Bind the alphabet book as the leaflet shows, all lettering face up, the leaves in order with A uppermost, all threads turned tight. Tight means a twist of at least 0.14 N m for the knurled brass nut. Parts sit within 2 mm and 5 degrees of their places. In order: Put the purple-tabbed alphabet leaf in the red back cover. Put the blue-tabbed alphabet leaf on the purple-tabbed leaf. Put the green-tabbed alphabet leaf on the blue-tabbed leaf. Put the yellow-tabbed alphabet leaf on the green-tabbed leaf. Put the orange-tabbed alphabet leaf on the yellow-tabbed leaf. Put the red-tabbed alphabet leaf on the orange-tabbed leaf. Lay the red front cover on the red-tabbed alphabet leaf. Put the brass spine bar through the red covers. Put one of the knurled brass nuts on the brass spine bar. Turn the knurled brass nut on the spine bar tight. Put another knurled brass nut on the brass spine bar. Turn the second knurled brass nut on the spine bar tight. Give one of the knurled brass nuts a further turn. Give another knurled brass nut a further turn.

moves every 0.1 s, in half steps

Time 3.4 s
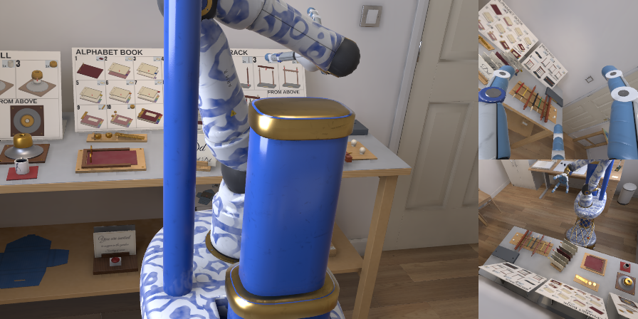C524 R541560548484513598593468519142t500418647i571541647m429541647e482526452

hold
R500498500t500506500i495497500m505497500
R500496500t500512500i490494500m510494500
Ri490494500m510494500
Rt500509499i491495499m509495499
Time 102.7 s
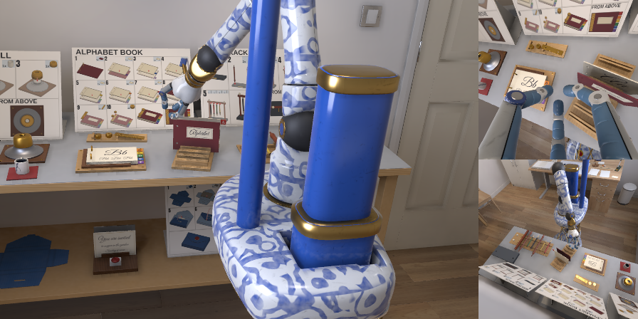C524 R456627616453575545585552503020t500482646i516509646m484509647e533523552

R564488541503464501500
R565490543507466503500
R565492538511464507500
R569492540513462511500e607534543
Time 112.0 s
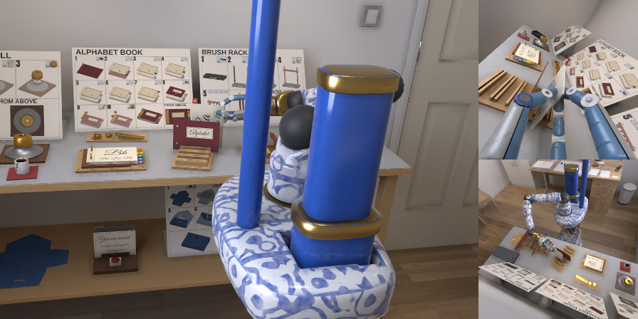C524 R494635642402520506506499600004t500489648i507505648m491506647e605590582

Rt500526484i474484477m528483478
Rt500527482i472482474m529482475
Rt500526483i473482475m527482476
hold
Ri474482476
hold
R500498500
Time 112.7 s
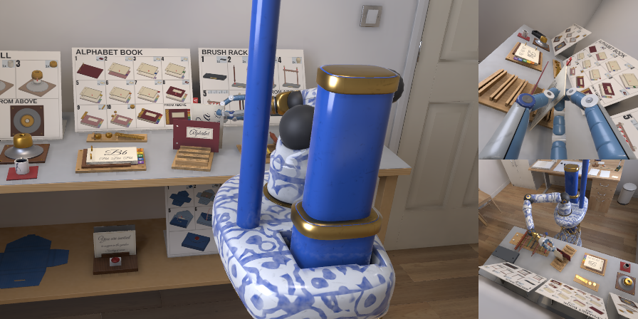C524 R494635642402520506506499600000t500493647i505505646m495505646e605590582

R500484500
R500464500
R500438500
R500416500
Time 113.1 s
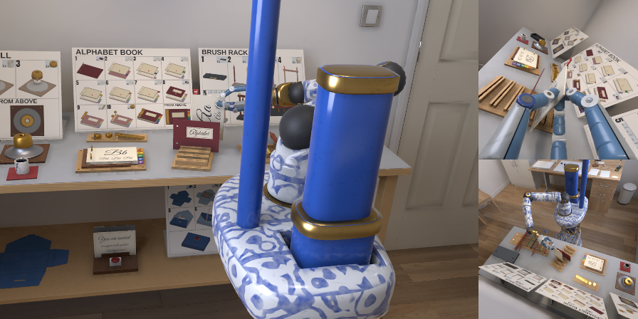C524 R494625642402520506506499600000t500493647i505505646m495505646e604585581

R500402500
R494396501497500499500
R469416514484510496500
R440444529472522491500
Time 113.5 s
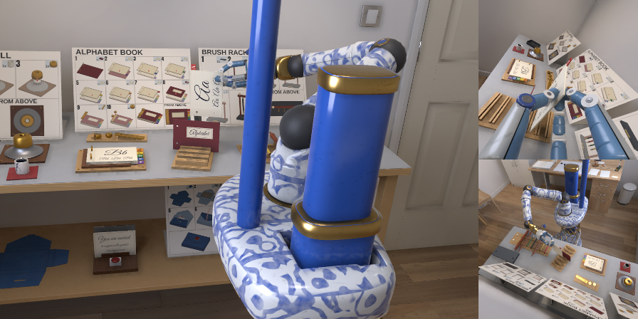C524 R492607643403522507508504600000t500493647i505505646m495505646e601570578

R422472537465530488500
R415488537461536486500
R411492530461542486500
R410490521464546487500
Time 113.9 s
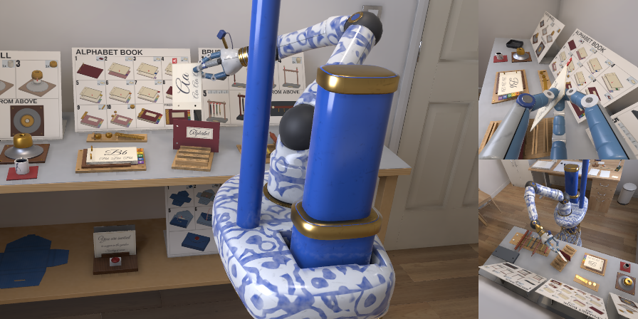C524 R474604651409535522533529590000t500493647i505505646m495505646e583554582

R410486510466548490500m527482476
R410482498467550492500
R412482481469552495500
R416484464470552497500
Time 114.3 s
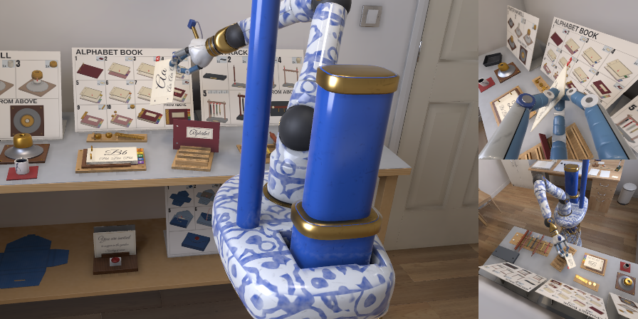C524 R453601650424549542564549559000t500493647i505505646m495505646e560538577

R429490456472546500500
R442494453478540502500
R450502448479540503500
R449508435476546507500
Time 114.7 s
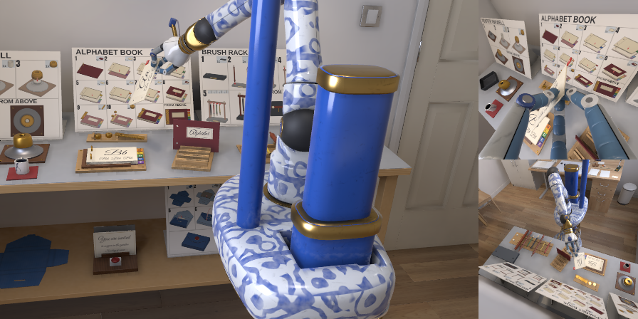C524 R441601642435556552575557532000t500493647i505505646m495505646e537527562

R450518420477550509500
R460538414480554510500
R470554415483556510500e449508489
R477566418489556513500
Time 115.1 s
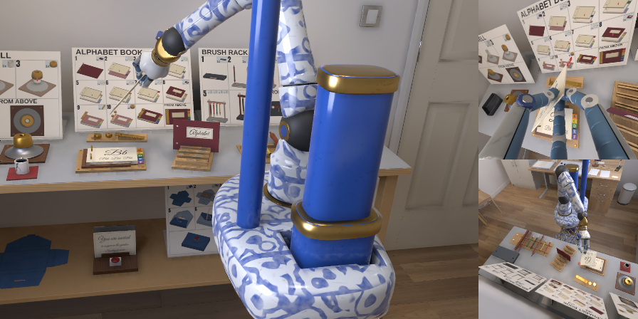C524 R433607625453560565575566493000t500493647i506505646m495505646e524526554

R482574424500554516500
R489578434513550522500
R489580443525542527500
R487578452534528533500
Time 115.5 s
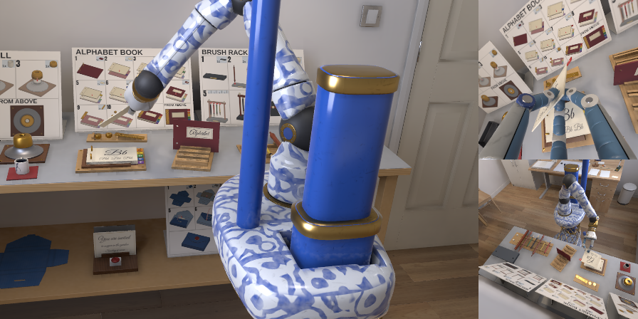C524 R430625610471545585554581475000t500493647i506505646m495505646e506535558

R485576455540514539500i473483476
R486574457541500541500
R489574458537490538500
R494574466526488528500
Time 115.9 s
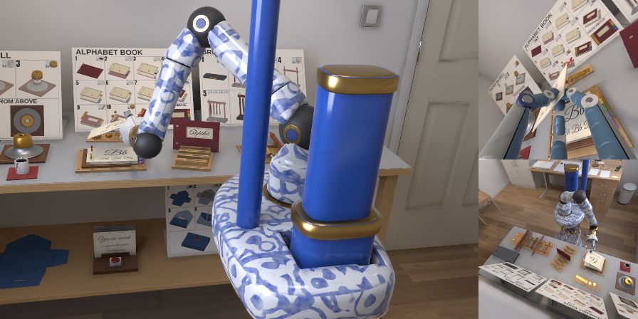C524 R427639602463512592529596499000t500493647i506505646m495505646e484555561

R497570479516490519500
R499556491508494509500
R501536497
R502520499
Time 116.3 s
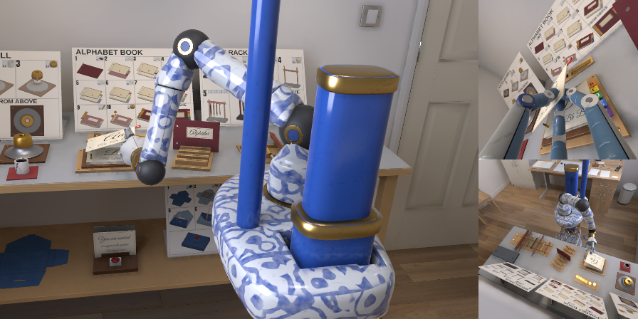C524 R427649600460505591523597505000t500493647i506505646m495505646e475569562

hold
R500502500
hold
hold
R503508501500498504500
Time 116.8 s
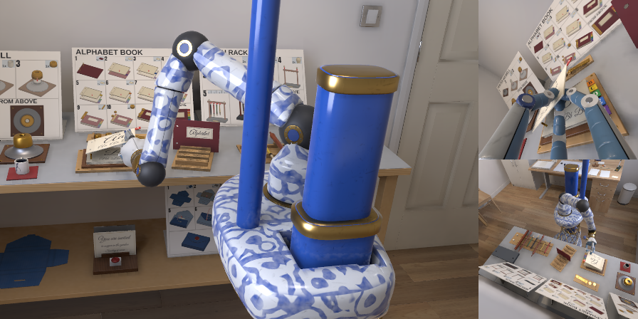C524 R427649600460505591523597505000t500493647i506505646m495505646e475570562

R504516502500496507500
R504516502501498506500
R501510502
R500506500
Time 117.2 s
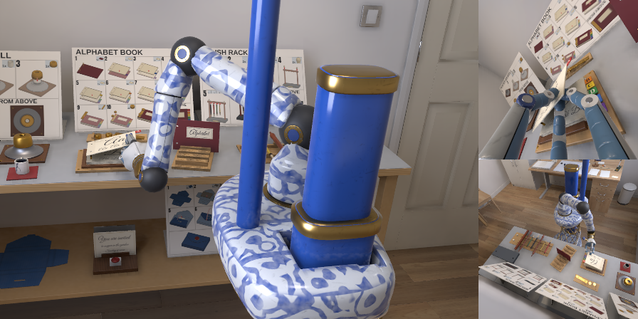C524 R427652600458503591519598506000t500493647i506505646m495505646e474574563

R502506499
R502508499
R500510500
R500512500
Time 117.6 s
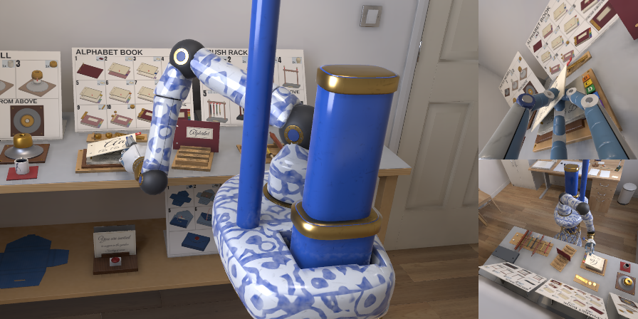C524 R427654600458503591519598506000t500493647i505505646m495505646e473576563

R500512500
R500510500
R500508500
hold
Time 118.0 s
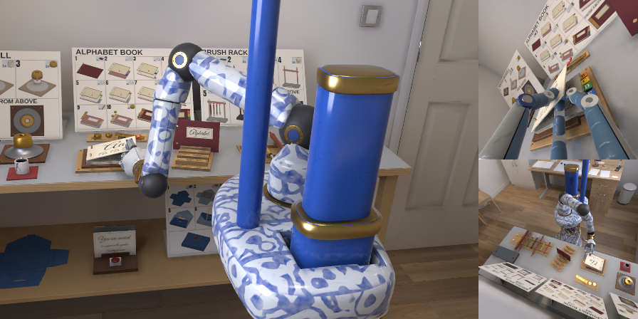C524 R427657600458503591519598506000t500493647i505505646m495505646e472578563

hold
hold
Rt500514493i485490490m515490490
Rt500499500i499500500m501500500
Ri501500500m499500500
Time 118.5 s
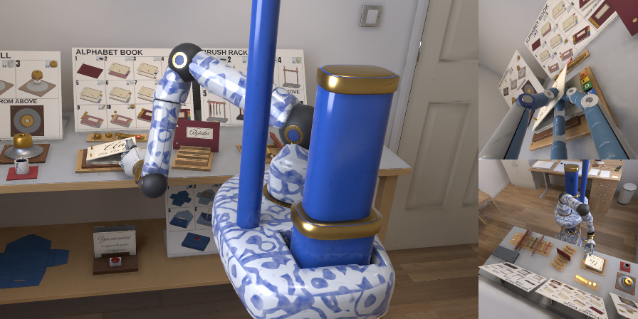C524 R427657600458503591519598506000t500492648i506506647m495506646e472578563

Rt500499499i501501499m499501499
Rt500499499i501501499m499501499
R500500500499500498500t500498499i502501499m498501499
R502500499492500495500t500491499i507503500m492503500
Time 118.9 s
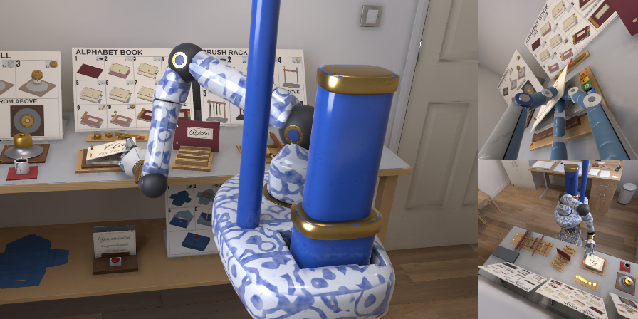C524 R427657600458503591520598506005t500489647i508507646m493507646e472578563

R503502501485500490500i507502500
R504504502477502486500t500494500m493502501
R504506500474502483500
R506504499474500483500
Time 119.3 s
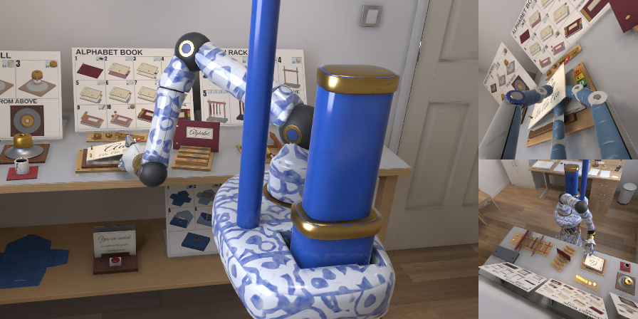C524 R428658600460520590528595491019t500481647i515509646m486509646e477570565

R508504493475500485500
R510502482482500490500m499500500
R514500473
R512500477
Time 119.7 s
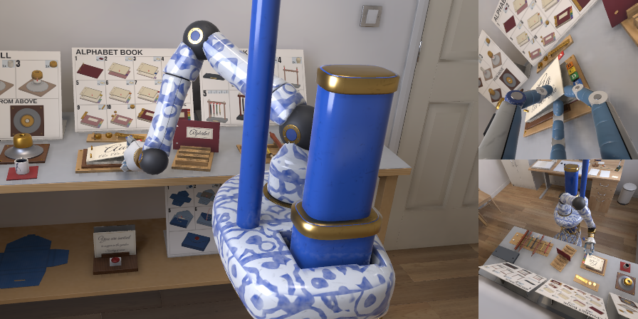C524 R430659598462534586535591480020t500481647i515509646m485509646e481564566

R507500484
R504500491
R504498491497502499500
R504494491491502496500
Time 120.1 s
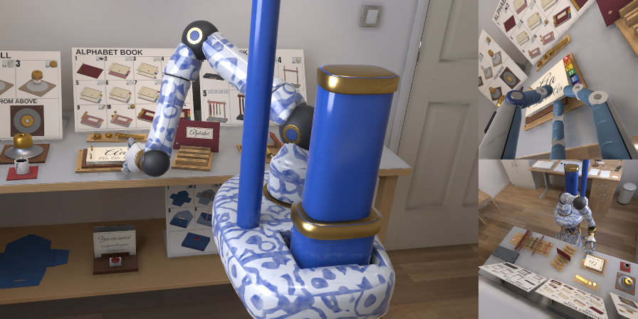C524 R431659594462535586535591479021t500481647i515509646m484509646e480564565

R505484492486500492500
R504456495483500491500
R505428501481498488500
R512420516485488474500
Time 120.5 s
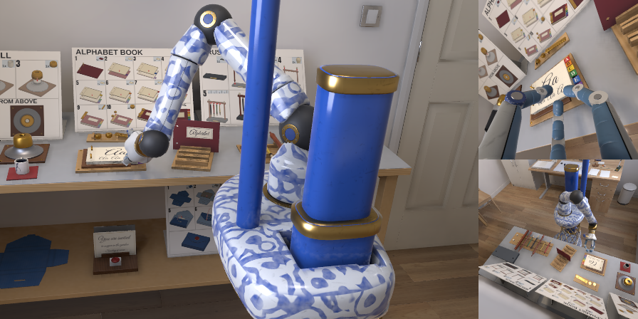C524 R432651593465547581541585468021t500481647i515509646m484509646e490551564

R521428532488478461500
R533440539490468457500
R544448541489462458500
R557452545490458460500
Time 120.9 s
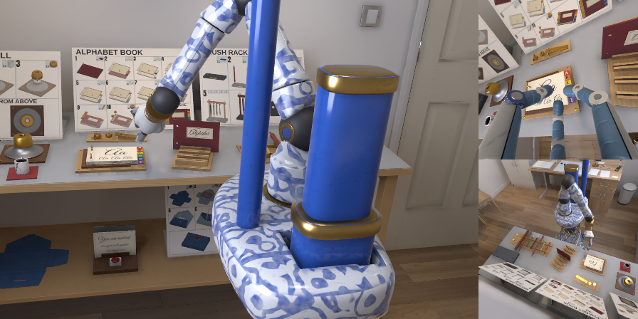C524 R439638600464564568570567475021t500481647i515509646m484509646e511533559

R564456545490454464500
R571460544491450470500
R574466542493446476500
R575470544497444483500
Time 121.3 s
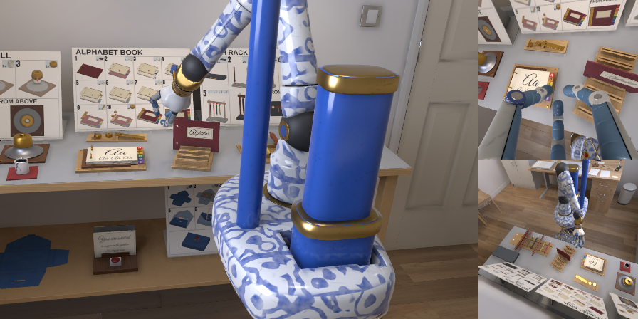C524 R451630607460575553587549497021t500481647i515509646m484509646e529523548

R575476544503442489500e552488482
R576484541508446493500e552496506
R573490540511448496500
R570492539516448500500
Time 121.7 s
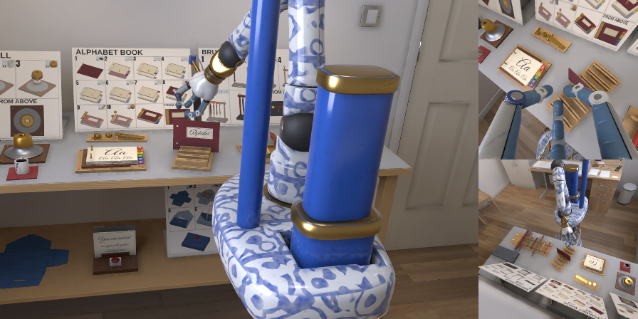C524 R468625617445576535582542539021t500481647i515509646m484509646e539522547

R573496540518446503500
R576500541523448507500
R575504539527448510500
R574506535531450512500
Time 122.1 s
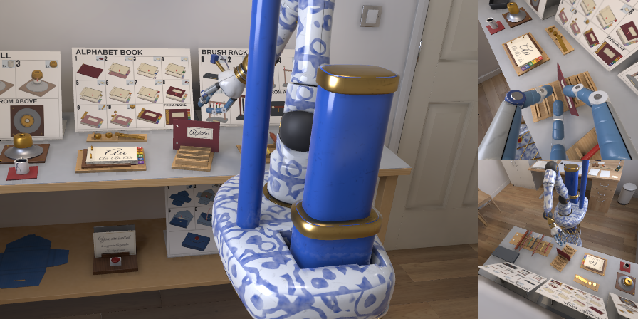C524 R484624625431568524559534573021t500481647i515509646m484509646e547524555

R575510532532452514500
R575512527533454515500
R574516526535456519500
R571520521537458522500
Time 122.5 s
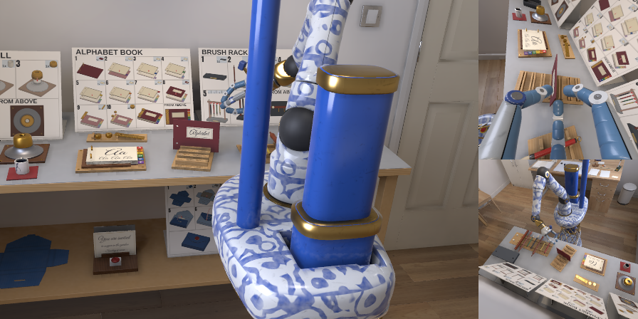C524 R500626630417555514527517595021t500481647i515509646m484509646e561532567

R567528514535460523500
R533544508527472519500
R488560507515486510500
R467556503507494503500
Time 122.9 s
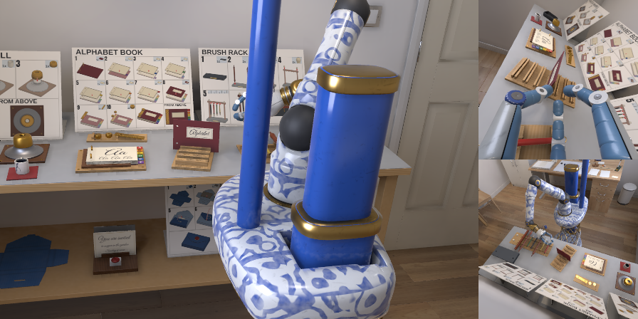C524 R508633632409542506506500600021t500481647i515509646m484509646e572545579

R472540500
R484522500
R491510501
hold
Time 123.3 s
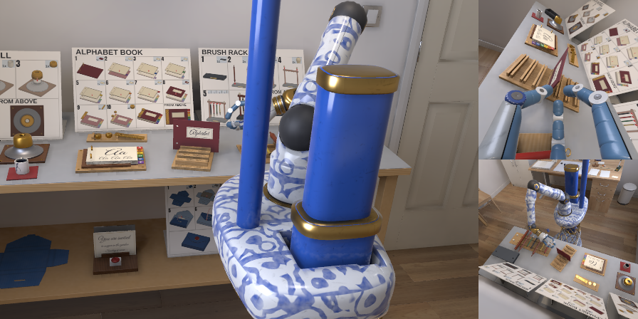C524 R502640633409541505505499600021t500481647i515509646m484509646e573549583

hold
R486508499
R471516499t500503500i498499500m502499500
R461520498501500502500t500505500i496498500m504498500
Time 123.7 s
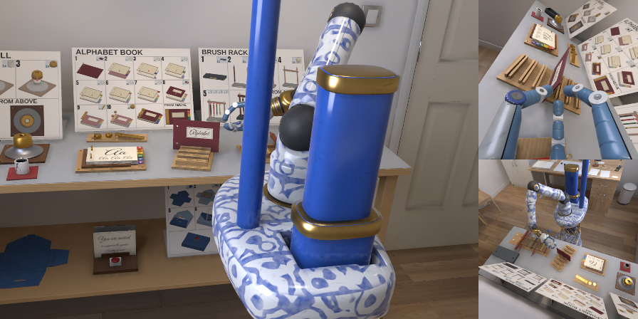C524 R499642633409541505505499600020t500482647i515509646m484509646e572550585

R460520499t500505500
R463518501t500505500i496497500m504498500
R471514501t500505500i496497500m504498500
R484508500t500505500i496497500m504498500
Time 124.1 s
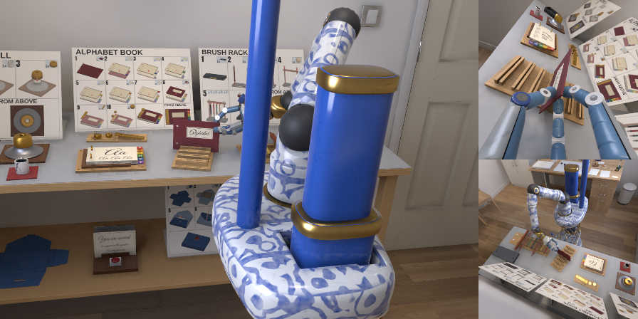C524 R492646633409541505505499600010t500487647i511507646m488507646e570554588

Rt500505500i496497500m504498500
Rt500500499i495497500m504497500
Ri495496499m499500500
Rt500504498i498498498m501498499
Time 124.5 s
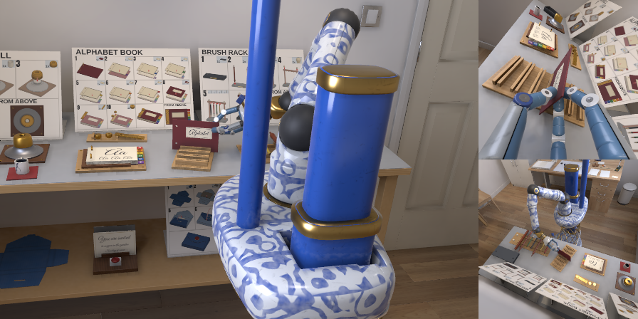C524 R491646633409541505505498600004t500488647i507505648m492506647e570554589

Rt500514494i489493492m511493492
Rt500522488i480487483m522487483
Rt500526483i473482476m528483476
Rt500524484m526482478
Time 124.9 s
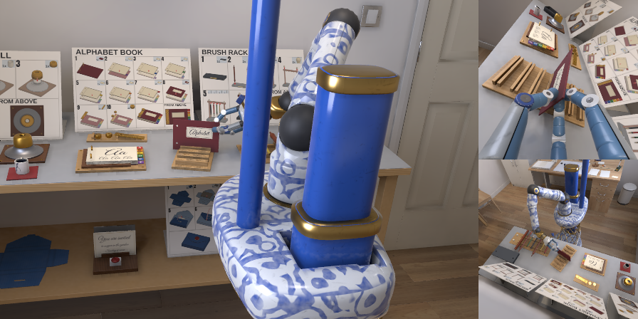C524 R491647633409541505505498600000t500492646i505505645m494505645e570554589

Ri475482478
Rm524483479
hold
R503498501
R516490500
R531480498
R541456499
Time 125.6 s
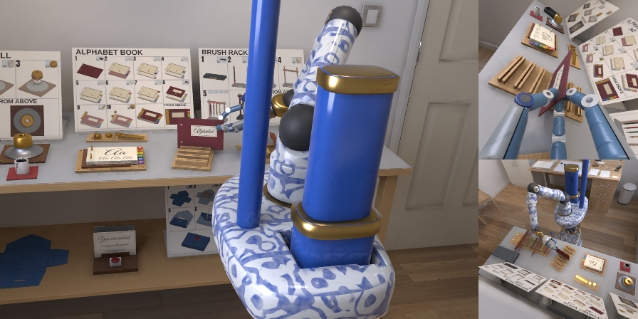C524 R495643633409541505505498600000t500492646i505505645m494505645e571552587

R538436498497498499500i476481478m524482479
R508432493481498495500
R469446491463498492500
R430476488450498490500
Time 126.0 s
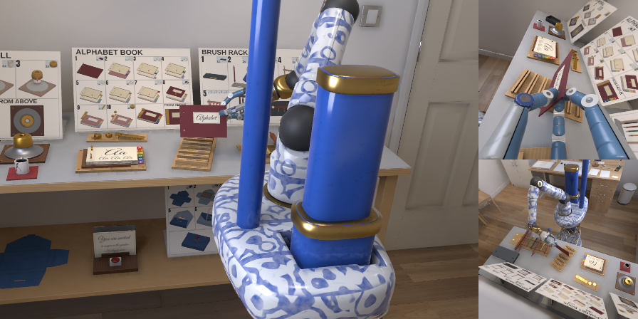C524 R494631631411545496504516599000t500492646i505505645m495505645e566543580

R409502489444500489500
R402514489442500488500
R401514487442498488500
R403516486443500487500
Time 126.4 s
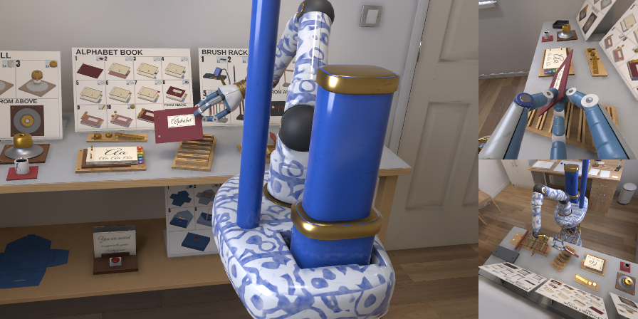C524 R476633628414546477505552585000t500492646i505505645m495505645e552548588

R403516486443500487500i476480478m523481479
R403514486443500487500
R401516487443500487500
R400516485444502489500
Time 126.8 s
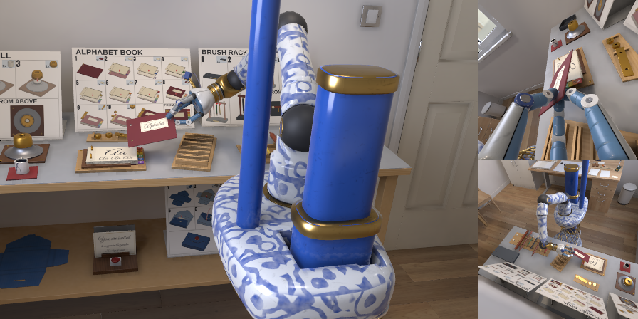C524 R452637624419538455511584552000t500492646i505505645m494505645e537559597

R402516484443502490500
R403516486443502490500
R407520488446500488500
R424532490457500491500t500524484i477480478
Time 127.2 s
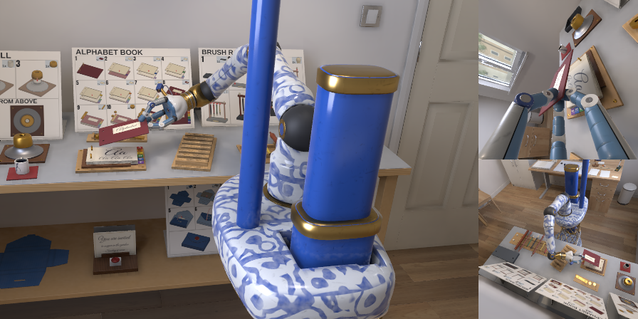C524 R434640621422526443518597519000t500492646i505505645m494505645e522578603

R446544492469502495500
R475542497483504499500
R493532500
R500520500
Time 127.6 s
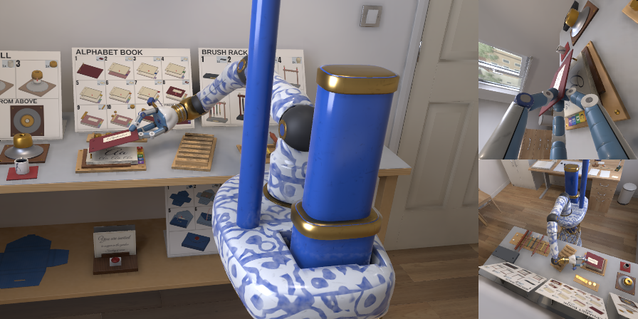C524 R427648620422519440521598504000t500492646i505505645m494505645e516591604

R500510500
Ri478480479m522481480
hold
hold
R496504498499502503500
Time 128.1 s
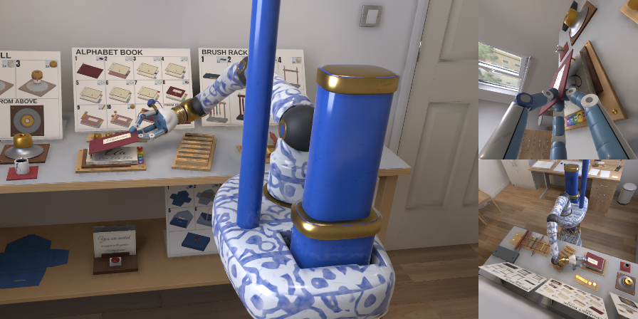C524 R427650620422519440520598504000t500492646i505505645m494505645e516591604

R491508493499504505500
R492510495
R498508497
R500506500
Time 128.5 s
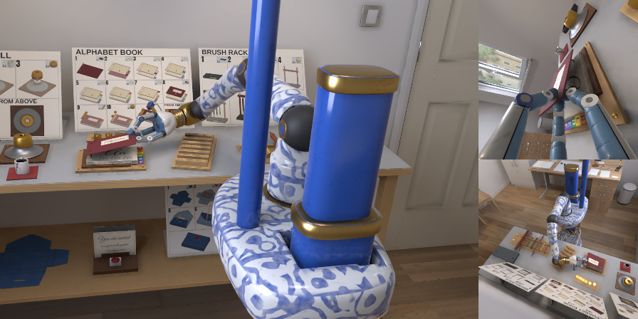C524 R425652619421517442518598503000t500492646i505505645m494504645e516593604

R500506500
R500508500
R502508499
R502510499t500525484i479480480m521480480
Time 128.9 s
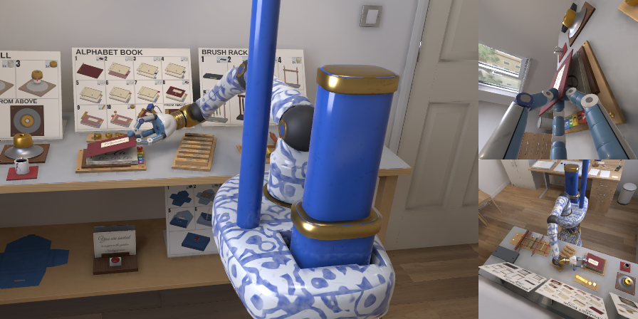C524 R425653619421517442518598503000t500492646i505505645m494504645e516594604

R500512500
R500510500
R500506500
hold
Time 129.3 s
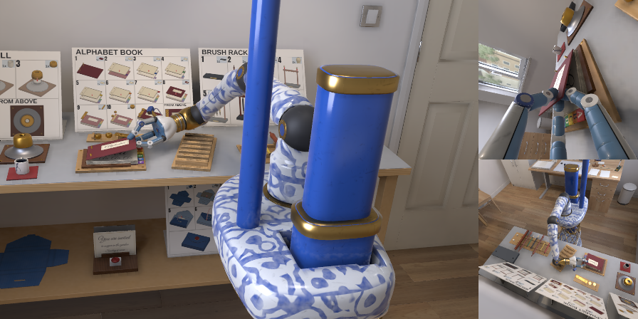C524 R426656619421517442518598503000t500492646i505504645m494504645e516596605

hold
hold
Rt500514493i489490492m511490492
Rt500501500i499500500m501500500
Rt500499500i501500500m499500500
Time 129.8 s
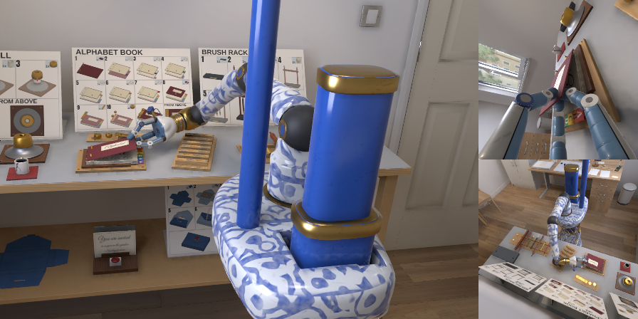C524 R425656619421517442518598503000t500491647i506505646m494505645e516596605

Rt500499499i501501499m499501499
Rt500498499i502500499m498500499
R500500500502500499500t500498499i502501499m498501499
R501498502505500492500t500493499i507503500m494503500
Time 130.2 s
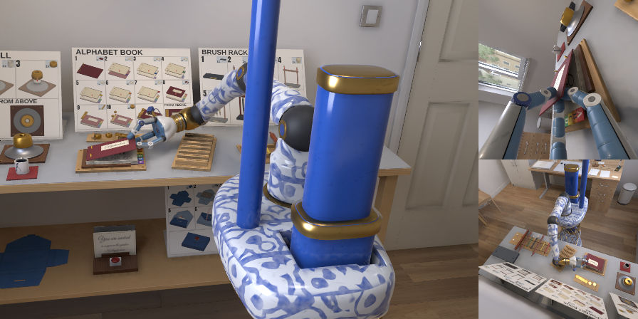C524 R425656619421517442518598504006t500488647i508506646m492506645e516596605

R504498502510500485500t500493500i508503501m492503501
R505498504515498479500t500495500
R506498506518498475500
R504498507519498473500m498500501
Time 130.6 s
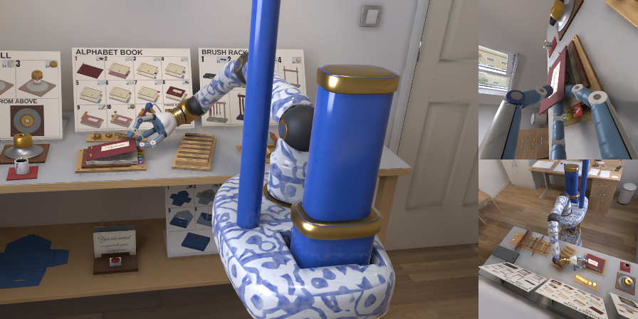C524 R426656620425533443532594513020t500482646i515509646m485509646e514588603

R506498506517500474500
R509496507518500475500
R511496507517498478500
R523496507514498480500m501500500
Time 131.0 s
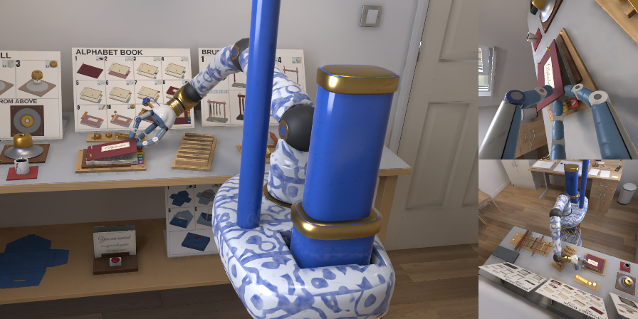C524 R428656622433553448548584524021t500482646i516509647m484509647e510578599

R535494507511500484500
R540482509511500487500
R537468508509500488500
R525438506507498491500
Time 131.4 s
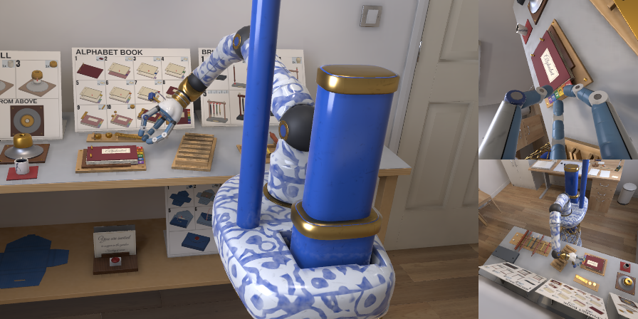C524 R436653623439563453556577530020t500482646i516509647m484509647e512569596

R516416507507494496500t500497500i503501500m497502500
R526428520516480495500t500491500i508504500m492504500
R544454534530466491500t500491500i508505500m492505500
R555486544536460490500
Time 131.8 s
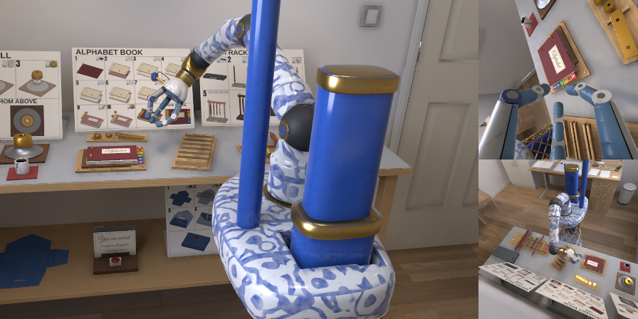C524 R441640626445570454555572543030t500477646i519511646m481511646e513561592

R557506545538458489500
R557518545539458488500
R556518543539458488500i501500500m499500500
R556518543539456488500
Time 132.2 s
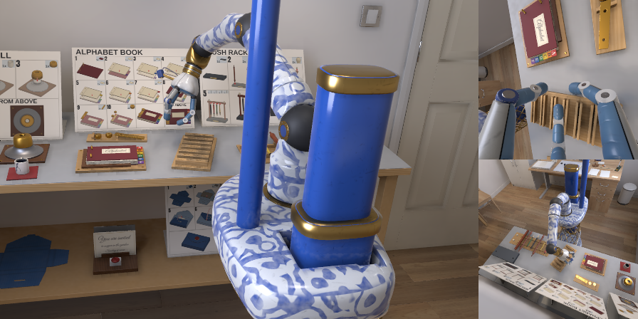C524 R454641636464586463543551575039t500472646i524514647m476514647e513561591

R557520545539456488500
R559522544539458488500
R558520542539458488500
R553518538536462490500
